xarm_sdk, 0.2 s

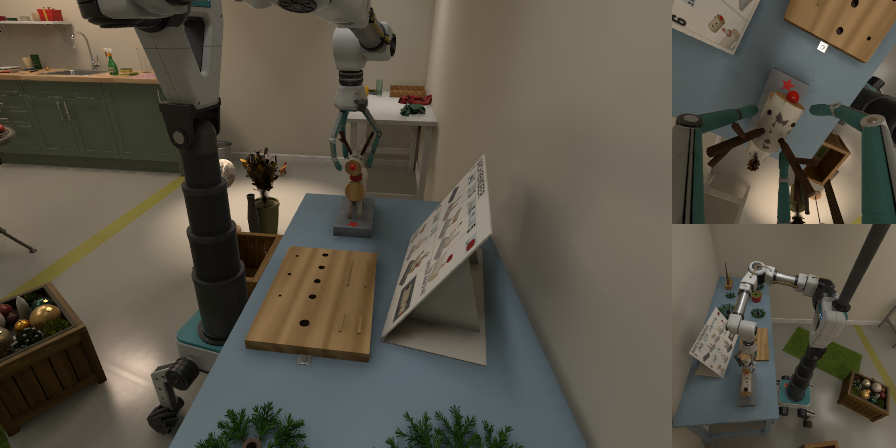R 395 126 189, 1 9 -100, -100 -8 -2, 83, tips 0 -48 199, 41 24 199, -41 24 199. Base. Camera 649 -829 511, -26 85 -46, 95 30 1
arm.set_servo_cartesian([394.9, 125.8, 189.2, -179.1, 5.3, -85.2])
arm.set_gripper_position(402)
arm.move_thumb(0.0, -47.9, 199.3)
arm.move_index(41.3, 23.8, 199.1)
arm.move_middle(-41.4, 23.6, 199.2)
base.move(0.0, 0.0, 0.0)

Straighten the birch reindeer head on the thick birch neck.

arm.set_servo_cartesian([395.0, 125.8, 189.3, -179.1, 5.3, -85.3])
arm.set_gripper_position(357)
arm.move_thumb(0.0, -43.0, 199.3)
arm.move_index(37.3, 21.9, 199.1)
arm.move_middle(-37.4, 21.6, 199.2)
base.move(-0.1, 0.0, 0.0)
